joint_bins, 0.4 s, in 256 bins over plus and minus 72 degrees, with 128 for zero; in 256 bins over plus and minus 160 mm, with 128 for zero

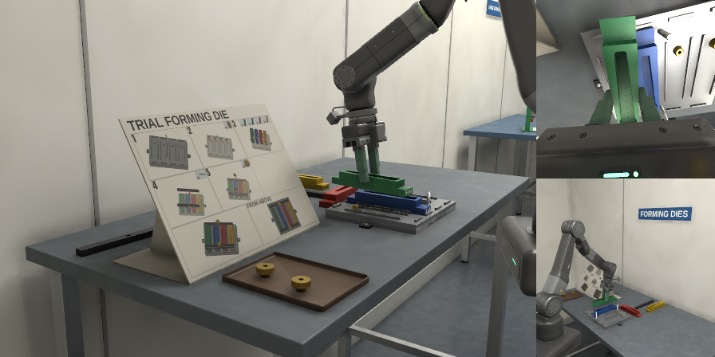R joints 8 34 94 5 62 20, 462 -104 101, -17 9 -98, -49 -87 0, 36. Torso joints 483. Base. Camera 390 1155 358, 24 -95 -21, -97 -24 0

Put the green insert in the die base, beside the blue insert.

122 131 135 128 118 125 0 128 128 128 128
